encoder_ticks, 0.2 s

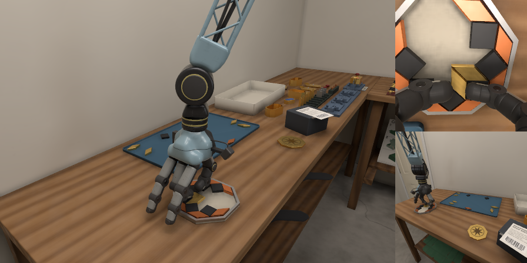R joints -9 52 5 103 -2 23 -54, 701 173 21, 2 7 -100, 36 93 7, 14, tips 0 -22 158, 30 113 166, 0 15 160, -30 113 166. Torso joints 577. Camera 515 715 445, 28 -87 -41, -96 -30 -2
1940,2634,2110,3222,2024,2314,1435,14,0,-22,158,30,113,166,0,15,160,-30,113,166,577

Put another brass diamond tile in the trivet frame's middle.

1943,2622,2112,3224,2024,2324,1435,22,0,-27,158,30,119,162,0,22,160,-30,119,162,577
